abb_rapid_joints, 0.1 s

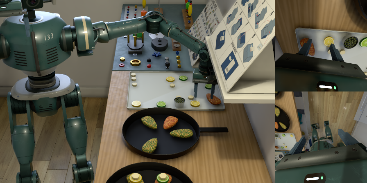R joints 159 15 -117 76 -27 105 -126, 346 -67 475, 0 0 -100, 0 -100 0, 110. L joints 41 99 -60 67 105 -76 -56, 276 710 63, 1 0 -100, -41 -91 0, 61. Torso joints 393. Base. Camera 1650 70 1014, -82 20 -53, 24 97 -1
T_ROB_R: MoveAbsJ [158.5,14.8,-116.7,76.3,-26.8,105.0,-126.3], vmax, fine, tool0;
T_ROB_R: g_MoveTo 110.0;
T_ROB_L: MoveAbsJ [41.2,99.1,-60.0,66.6,104.5,-75.6,-56.3], vmax, fine, tool0;
T_ROB_L: g_MoveTo 61.3;
Set_torso [393.2];
Set_base [0.0,0.0,0.0];

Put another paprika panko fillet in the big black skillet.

T_ROB_L: MoveAbsJ [40.9,97.0,-59.4,60.5,104.4,-76.3,-51.0], vmax, fine, tool0;
Set_base [0.0,0.1,0.0];
